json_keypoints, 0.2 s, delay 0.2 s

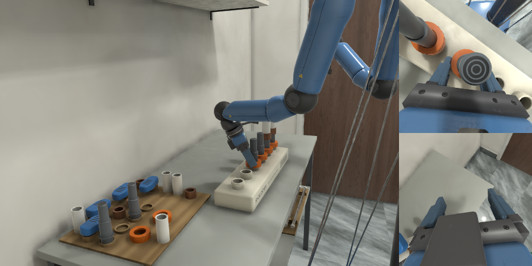R 489 -398 370, 65 -29 -71, -40 -91 0, 94. L 415 153 102, -33 -32 -89, -70 71 0, 59. Base. Camera -314 1080 542, 71 -65 -27, -68 -73 -5
{"right": {"points": [411.5, -363.3, 454.9, 512.0, -345.5, 369.9, 465.9, -449.8, 370.0]}, "left": {"points": [454.2, 191.0, 208.4, 387.3, 180.7, 101.7, 442.8, 124.3, 101.7]}, "base": [0.0, 0.0, 0.000]}

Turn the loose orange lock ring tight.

{"right": {"points": [411.5, -363.5, 454.9, 512.0, -345.6, 369.9, 466.0, -449.9, 370.0]}, "left": {"points": [472.3, 155.4, 206.9, 411.6, 192.0, 100.1, 424.2, 102.8, 100.3]}, "base": [0.0, 0.1, 0.000]}
